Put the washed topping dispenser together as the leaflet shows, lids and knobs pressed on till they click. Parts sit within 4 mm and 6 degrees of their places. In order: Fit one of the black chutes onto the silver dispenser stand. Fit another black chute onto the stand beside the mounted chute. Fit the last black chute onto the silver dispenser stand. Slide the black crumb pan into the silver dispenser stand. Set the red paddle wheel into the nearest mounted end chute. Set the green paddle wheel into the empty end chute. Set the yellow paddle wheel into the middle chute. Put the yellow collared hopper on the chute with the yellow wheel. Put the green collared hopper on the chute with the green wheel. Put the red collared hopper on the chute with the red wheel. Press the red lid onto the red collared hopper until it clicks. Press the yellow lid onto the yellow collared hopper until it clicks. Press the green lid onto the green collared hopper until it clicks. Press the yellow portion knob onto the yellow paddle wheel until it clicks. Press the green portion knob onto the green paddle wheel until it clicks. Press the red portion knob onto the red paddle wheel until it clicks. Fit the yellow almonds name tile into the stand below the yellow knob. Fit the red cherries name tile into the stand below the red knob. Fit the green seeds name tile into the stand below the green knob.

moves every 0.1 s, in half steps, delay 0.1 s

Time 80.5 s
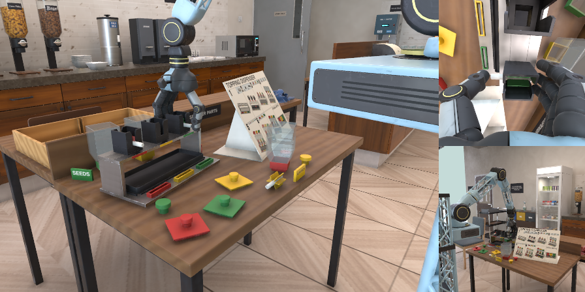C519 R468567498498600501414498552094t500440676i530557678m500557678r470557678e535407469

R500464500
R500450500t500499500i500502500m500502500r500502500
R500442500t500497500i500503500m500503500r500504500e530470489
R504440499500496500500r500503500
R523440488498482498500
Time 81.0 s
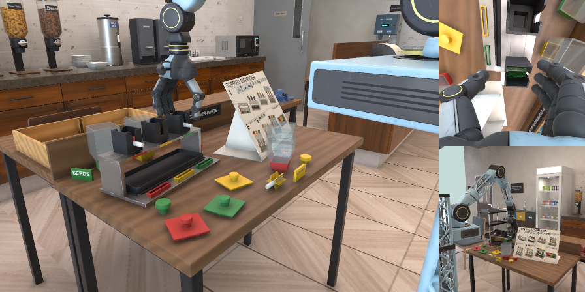C519 R468555498498600501414498551098t500439676i530559678m500559678r470560678e541400466

R544438471497466495500
R567440455495456495500
R583444446491450496500
R590456439490450498500
R593470434487450502500
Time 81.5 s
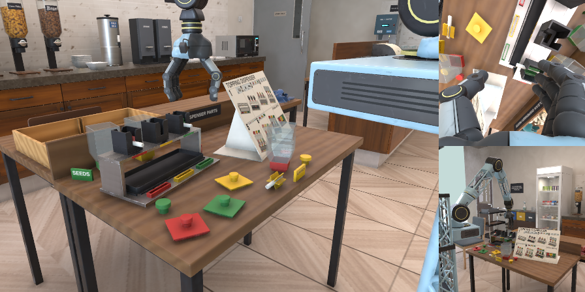C519 R485541487501600496401501516099t500438676i530560678m500560678r470560678e558387462

R592490429486452508500
R592508431485454514500
R592530431487454516500
R590546431489454516500
R587560432493452515500
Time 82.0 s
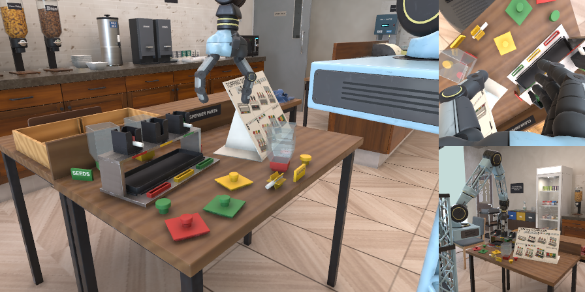C519 R508544469493599486404490475099t500438676i530560678m500560678r470560678e577382463

R585568436496452511500
R584574442501452504500
R578578449504452499500
R566572459507456493500
R554560471508464491500e426522503
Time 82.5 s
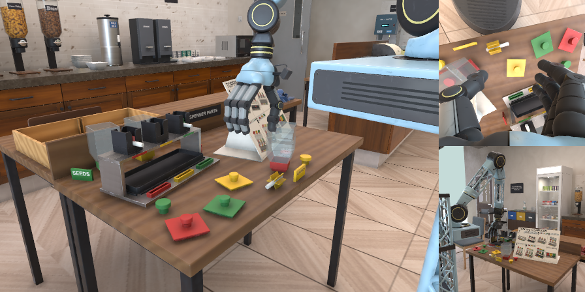C519 R528563455496599484423487437099t500438676i530560678m500560678r470560678e574387470

R545554478508468489500e421524498
R537550484508474489500e416524491
R526548489506480489500e412524480
R518542491506486491500e411524474
R516544493505488493500
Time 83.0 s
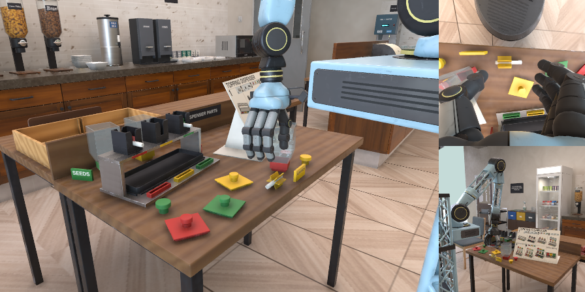C519 R537576451507599490438496422099t500438676i530560678m500560678r470560678e553394468

R509548496
R502552498
R500542502
R500528502
R498514500
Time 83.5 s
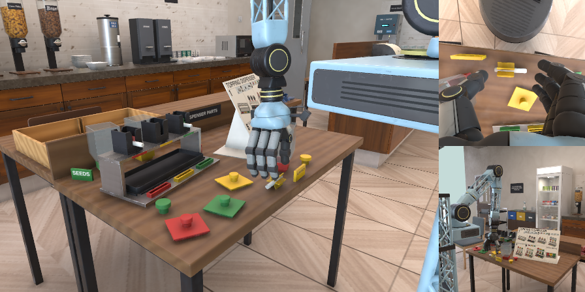C519 R538587451509599491440498420099t500438676i530560678m500560678r470560678e532402461

R498504500500500500500
hold
hold
hold
hold
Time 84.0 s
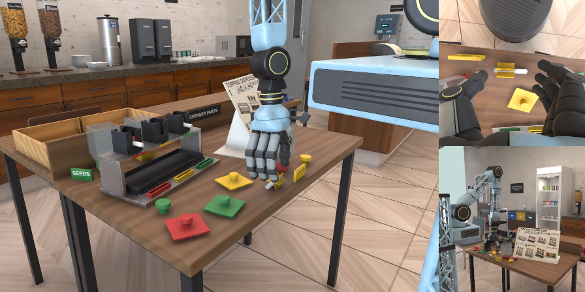C519 R538587451509599491440498420099t500438676i530560678m500560678r470560678e532403461

R502500500
hold
R500502500
R500510502
R502518502
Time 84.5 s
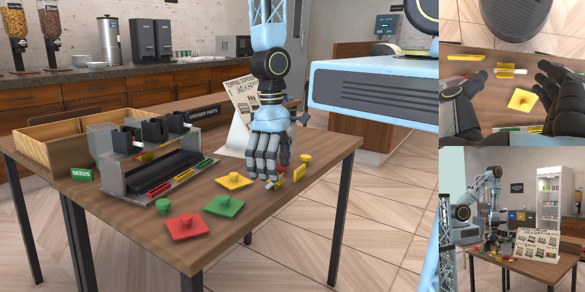C519 R538588451509599491440498420099t500438676i530560678m500560678r470560678e530404460

R502530502500502500500
R500536502
R500536500
R500528500t500503500i500497500m500499500r500498500
R500518500t500507500i500494500m500495500r500495500
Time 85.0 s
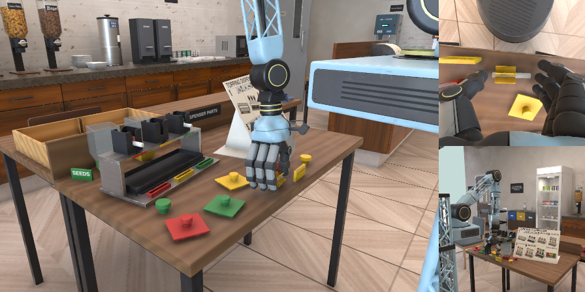C519 R538596451509599491439498421099t500438676i530560678m500560678r470560678e518412456

R500512502t500510500i500491501m500492500r500491500
Rt500510500i500494501m500490500r500490500
Ri500495500m500495500r500495500
Rt500494500i500496500m500500499r500495500
Rt500505500i500495500m500494500r500496500
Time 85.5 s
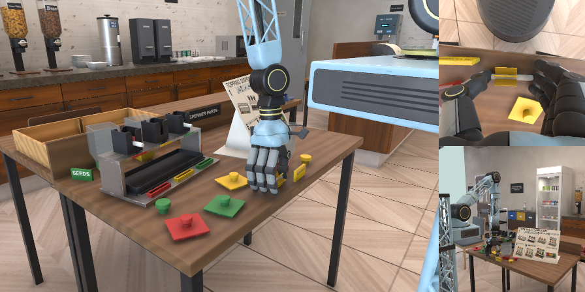C519 R538598451509599491439498421084t500446676i530551678m500553678r470550678e516414455

Rt500518498i500490499m500487499r500490499
Rt500532494i500483498m500481498r500483498
R502498500t500525496i500488498m500482498r500488499
R500492500t500519497i500491499m500478498r500491499
R498482500500498500500t500509499i500499500m500478499r500499500
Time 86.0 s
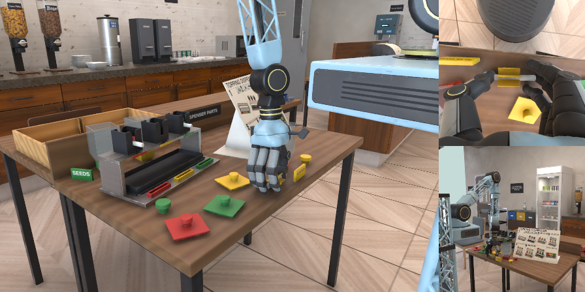C519 R538597451509599491439498421080t500454675i530535676m500558678r470535677e517414455

R482472499500490502500t500504500i500502501m500480500r500502501
R464468500500480502500t500502500i500505501m500482500r500505501
R446466505499472504500t500502500i500505501m500484500r500505501
R438468507499468504500t500503500i500504501m500487500r500504501e582474562
R433470508499466506500t500502500i500504501r500504501e568484551
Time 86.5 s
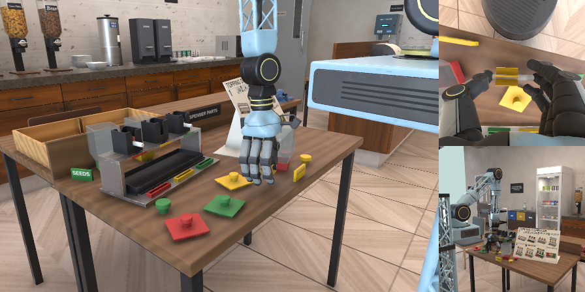C519 R529589452508599493455497411081t500449676i530539678m500553679r470539678e531405463

R424466505497460506500m500489499e562490548
R411458508497452506500t500503500m500490499r500502500e562494548
R404448513499446506500t500503500e564496548
R403442517499444508500i500501500e559498545
R411430522499444508500r500501500
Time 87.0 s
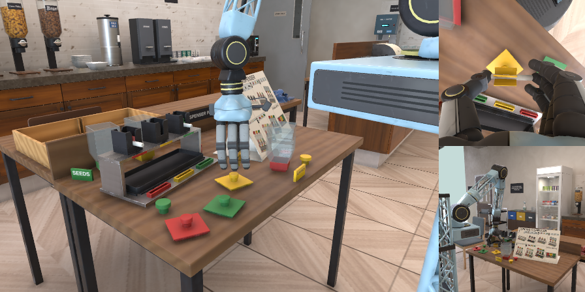C519 R506578454507600495496495400082t500446676i530542678m500551678r470542678e546403474

R419420532499444506500
R422416539499446506500
R419418542499446506500t500505500
R413426543501446506500t500506500r500499500
R405434542501446504500
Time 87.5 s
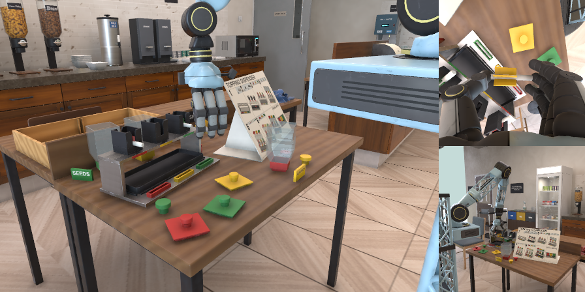C519 R485557464504600496543495410082t500446676i530542678m500551678r470542678e559403482

R398444538501446504500
R392452537501446504500
R396464534501448504500
R401476529501452504500
R427496521501464504500t500505500
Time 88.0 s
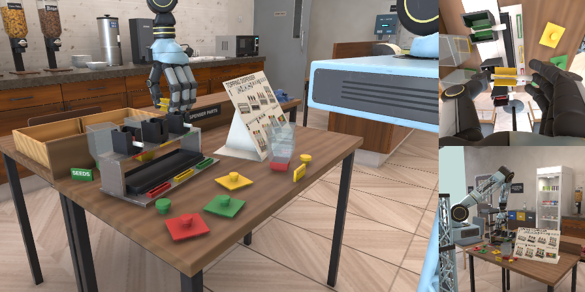C519 R459546473503600498579497439082t500446676i530542678m500551678r470542678e553413488

R459512513502480502500
R487522504502492502500r500501500
R498526502
R502522500
hold
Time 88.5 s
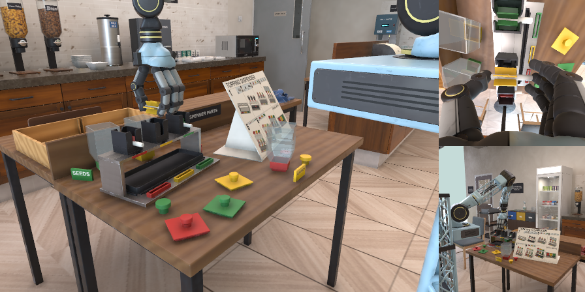C519 R454550475502600499585498447082t500446676i530542678m500551678r470542678e549418489

hold
hold
Rt500506500r500499500
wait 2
R500504500e499508504
R498510500e495512505
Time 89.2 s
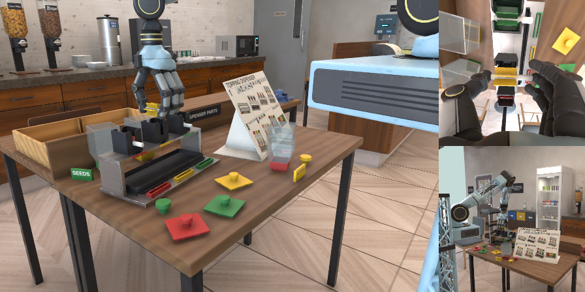C519 R454551475501600499585498447082t500446676i530542678m500551678r470542678e549419490

R498516500t500505500e493512505
R500520500e491512503
R502530500r500501500e489516504
R502538502e487520506
R500544500e482524507
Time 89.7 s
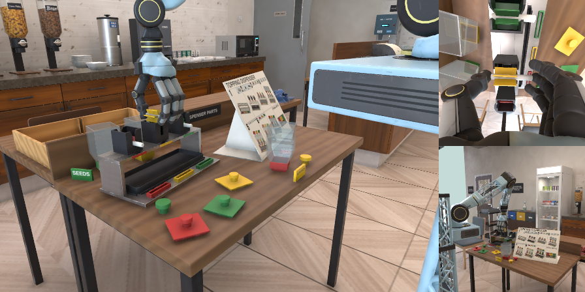C519 R454558475502600499585498447082t500446676i530542678m500551678r470542678e547423491

R500546498e482526507
R500542500e485524505
R502534502e489520504
R500522500t500506500r500499500e491514503
R500512500e494506501
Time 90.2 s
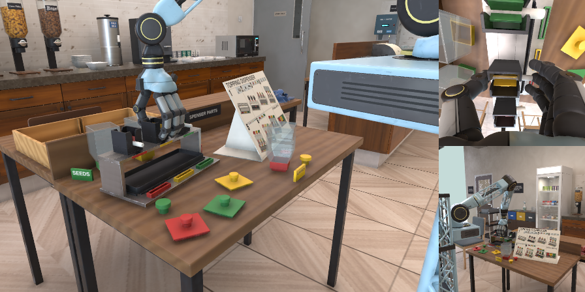C519 R454567475502600499585498447082t500446676i530542678m500551678r470542678e543428493

R500506500e496504501
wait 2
Rt500505500
Rt500504500m500493500
R502498500t500501500m500498500
Rt500499500m500501500
